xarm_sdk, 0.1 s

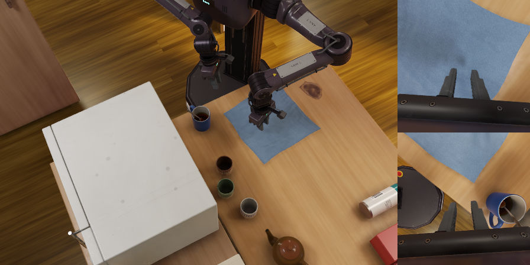R 355 140 862, 7 26 -96, 96 25 13, 25. L 377 371 772, -3 12 -99, 99 -12 -4, 25. Camera 1174 689 2353, -36 -29 -89, -54 84 -6
right.set_servo_cartesian([355.5, 140.2, 862.4, 172.2, -13.4, 106.5])
right.set_gripper_position(194)
left.set_servo_cartesian([377.5, 370.6, 771.5, -177.4, -6.6, 83.0])
left.set_gripper_position(194)

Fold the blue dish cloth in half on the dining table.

right.set_servo_cartesian([365.5, 157.5, 839.1, 173.0, -16.9, 91.5])
left.set_servo_cartesian([410.5, 391.7, 770.3, -178.4, -9.6, 77.2])
